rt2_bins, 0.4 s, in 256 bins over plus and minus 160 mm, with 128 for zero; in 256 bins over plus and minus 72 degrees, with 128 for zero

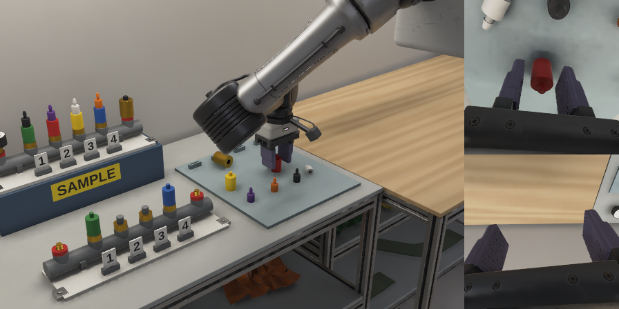R 380 -202 1057, 0 0 -100, 0 100 0, 94. L 349 149 799, 0 0 -100, 16 99 0, 41. Base. Camera -408 1152 1428, 60 -67 -44, -75 -66 -1

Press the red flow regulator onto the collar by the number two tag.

0 128 128 128 128 128 128 0 128 128 120 128 128 128 144 128 128 128
